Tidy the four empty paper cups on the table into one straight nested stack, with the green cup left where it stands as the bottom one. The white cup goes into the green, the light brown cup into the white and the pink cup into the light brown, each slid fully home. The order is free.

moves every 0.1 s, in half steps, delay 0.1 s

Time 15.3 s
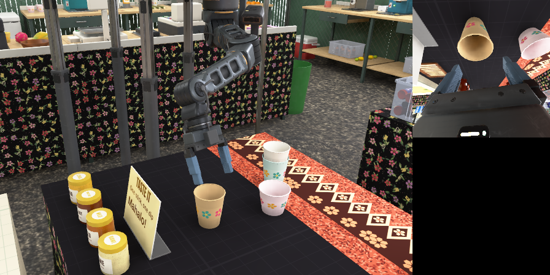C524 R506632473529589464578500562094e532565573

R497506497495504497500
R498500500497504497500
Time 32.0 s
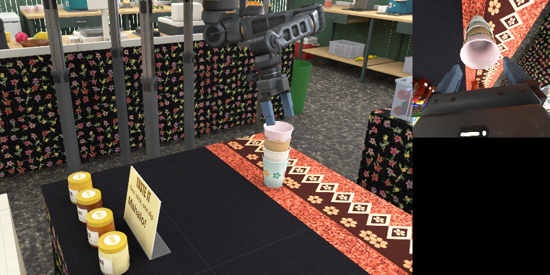C524 R558607526525594477567500574094e593544613

R498442501
R498468501
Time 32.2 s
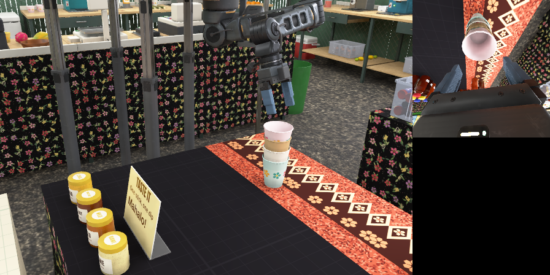C524 R558600526525594477567500574094e592539614

hold
hold
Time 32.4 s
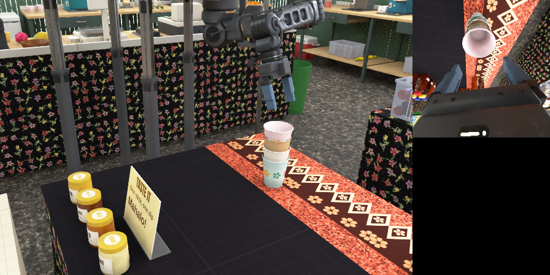C524 R558597527525594477567500574094e592537615

hold
hold
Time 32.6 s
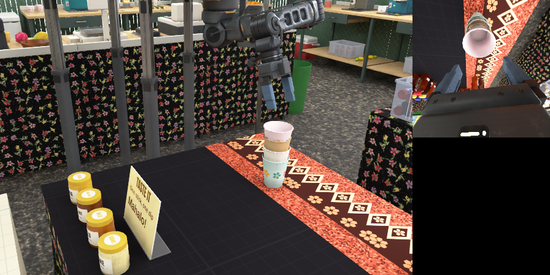C524 R558597526525594477567500574094e592537615

hold
hold
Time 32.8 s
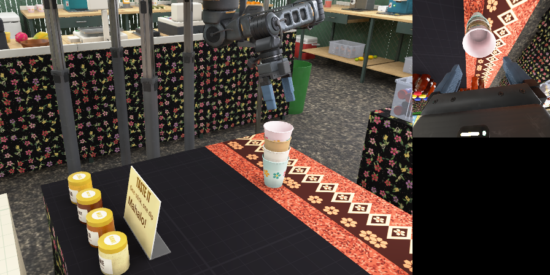C524 R558597526525594477567500574094e592537615

hold
hold
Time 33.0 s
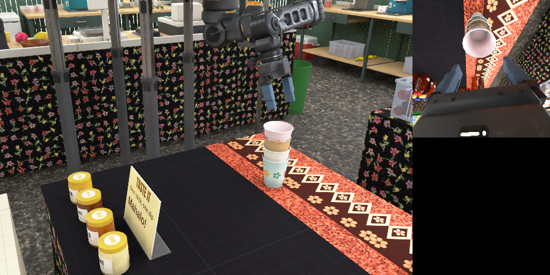C524 R558597526525594477567500574094e592537615

hold
hold
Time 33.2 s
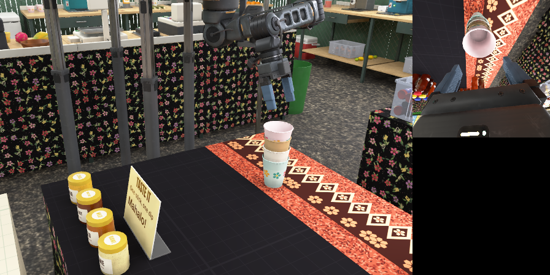C524 R558597526525594477567500574094e592537615

done
